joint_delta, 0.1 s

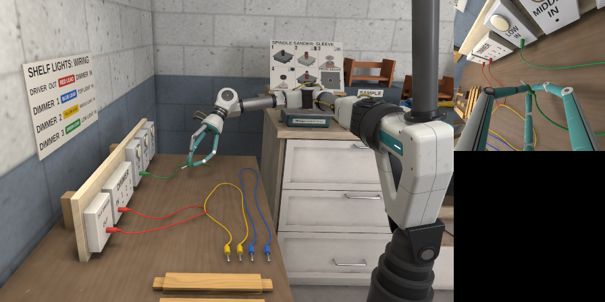R joints 101 83 -96 91 -49 53 -63, 646 -352 73, 44 59 -68, -41 -54 -74, 11, tips 0 -10 198, 11 5 199, -12 5 199. Torso joints 185. Base. Camera 542 757 529, -2 -94 -35, -100 1 3

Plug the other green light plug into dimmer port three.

R530498502600333400772489t500501500i492499498m506498498 B500500500
